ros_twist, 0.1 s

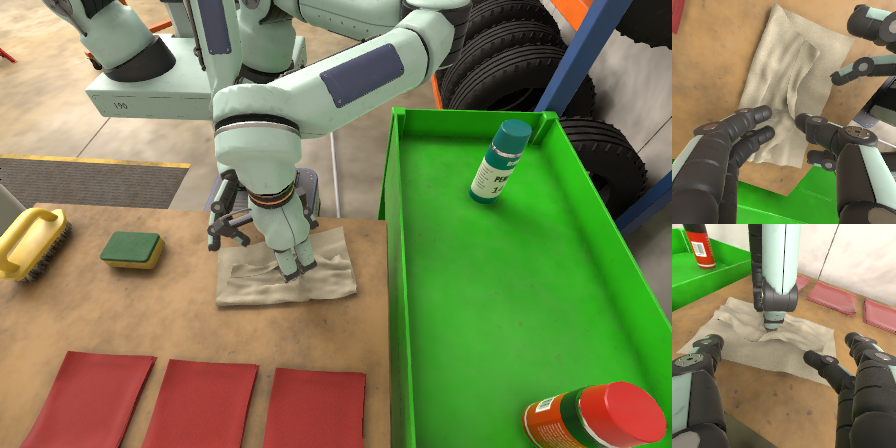R 527 260 853, 82 31 -49, 41 -91 10, 134, tips 0 -92 176, 15 91 178, -15 38 178. L 580 312 861, -8 -5 -100, -81 -58 10, 28, tips 0 26 176, 15 -25 178, -15 -24 178. Camera 871 433 1345, -60 -6 -80, -8 100 -2

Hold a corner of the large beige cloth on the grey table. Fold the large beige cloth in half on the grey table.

right_twist: {linear: {x: -0.002, y: 0.006, z: -0.030}, angular: {x: 0.03, y: -0.15, z: -0.24}}
right_gripper: {position: 0.134}
right_thumb: {thumb_x: 0.000, thumb_y: 0.000, thumb_z: 0.000}
right_index: {index_x: 0.000, index_y: 0.000, index_z: 0.000}
right_middle: {middle_x: 0.000, middle_y: 0.000, middle_z: 0.000}
left_twist: {linear: {x: -0.008, y: -0.044, z: -0.014}, angular: {x: 0.07, y: -0.07, z: 0.13}}
left_gripper: {position: 0.027}
left_thumb: {thumb_x: 0.000, thumb_y: 0.000, thumb_z: 0.000}
left_index: {index_x: 0.000, index_y: 0.000, index_z: 0.000}
left_middle: {middle_x: 0.000, middle_y: 0.000, middle_z: 0.000}
